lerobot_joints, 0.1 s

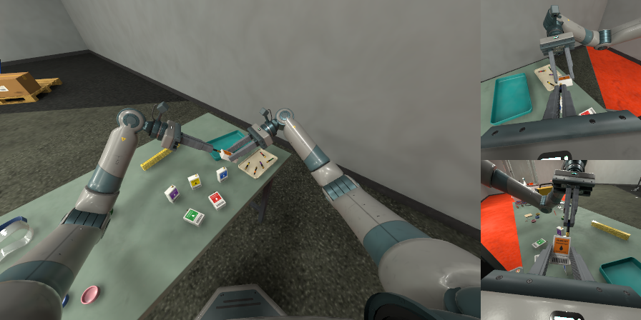R joints 50 20 -35 80 -74 90 -51, 613 0 160, -30 86 -41, 95 23 -21, 44. L joints 44 28 -23 105 -92 87 157, 615 80 199, 8 -83 -56, -96 -21 16, 6. Torso joints 733. Camera 137 -6 610, 70 -5 -71, -7 -100 0
{"right_j1.pos": 50.1, "right_j2.pos": 19.7, "right_j3.pos": -34.6, "right_j4.pos": 80.2, "right_j5.pos": -74.4, "right_j6.pos": 89.8, "right_j7.pos": -50.8, "right_grip.pos": 34, "left_j1.pos": 43.7, "left_j2.pos": 28.3, "left_j3.pos": -22.7, "left_j4.pos": 104.7, "left_j5.pos": -91.7, "left_j6.pos": 86.6, "left_j7.pos": 156.7, "left_grip.pos": 5, "t1.pos": 733.5}

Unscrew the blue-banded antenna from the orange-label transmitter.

{"right_j1.pos": 50.0, "right_j2.pos": 19.7, "right_j3.pos": -34.6, "right_j4.pos": 80.2, "right_j5.pos": -74.5, "right_j6.pos": 89.6, "right_j7.pos": -50.7, "right_grip.pos": 27, "left_j1.pos": 43.8, "left_j2.pos": 28.3, "left_j3.pos": -22.6, "left_j4.pos": 104.3, "left_j5.pos": -91.3, "left_j6.pos": 86.7, "left_j7.pos": 162.4, "left_grip.pos": 16, "t1.pos": 733.5}
